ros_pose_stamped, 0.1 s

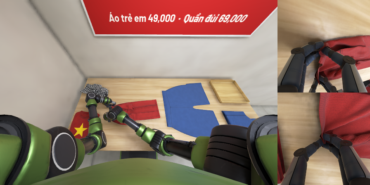R 358 244 833, 14 6 -99, 14 -99 -4, 0, tips 0 -6 146, 12 5 147, -12 3 147. L 487 255 830, 4 -31 -95, 13 -94 31, 0, tips 0 3 140, 12 -9 145, -12 -6 144. Base. Head 0 57. Camera 103 2 1678, 54 0 -84, 0 -100 0
right_pose: {position: {x: 0.3577, y: 0.2443, z: 0.8328}, orientation: {x: -0.995, y: -0.070, z: -0.073, w: 0.024}}
right_gripper: {position: 0.0000}
right_thumb: {thumb_x: 0.0000, thumb_y: -0.0060, thumb_z: 0.1455}
right_index: {index_x: 0.0115, index_y: 0.0053, index_z: 0.1474}
right_middle: {middle_x: -0.0115, middle_y: 0.0031, middle_z: 0.1469}
left_pose: {position: {x: 0.4870, y: 0.2550, z: 0.8299}, orientation: {x: 0.985, y: 0.070, z: 0.010, w: 0.156}}
left_gripper: {position: 0.0000}
left_thumb: {thumb_x: 0.0000, thumb_y: 0.0026, thumb_z: 0.1400}
left_index: {index_x: 0.0115, index_y: -0.0086, index_z: 0.1448}
left_middle: {middle_x: -0.0115, middle_y: -0.0061, middle_z: 0.1440}
base: {forward: 0.0000, left: 0.0000, turn_left: 0.000}
head: {pan: 0.000, tilt: 1.001}

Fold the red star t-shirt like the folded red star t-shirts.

right_pose: {position: {x: 0.3571, y: 0.2484, z: 0.8301}, orientation: {x: -0.995, y: -0.071, z: -0.071, w: 0.013}}
right_thumb: {thumb_x: 0.0000, thumb_y: 0.0258, thumb_z: 0.1243}
right_index: {index_x: 0.0115, index_y: -0.0222, index_z: 0.1317}
right_middle: {middle_x: -0.0115, middle_y: -0.0220, middle_z: 0.1323}
left_pose: {position: {x: 0.4875, y: 0.2595, z: 0.8276}, orientation: {x: 0.983, y: 0.069, z: 0.013, w: 0.170}}
left_thumb: {thumb_x: 0.0000, thumb_y: -0.0146, thumb_z: 0.1295}
left_index: {index_x: 0.0115, index_y: 0.0115, index_z: 0.1344}
left_middle: {middle_x: -0.0115, middle_y: 0.0113, middle_z: 0.1349}
base: {forward: -0.0001, left: 0.0002, turn_left: 0.000}
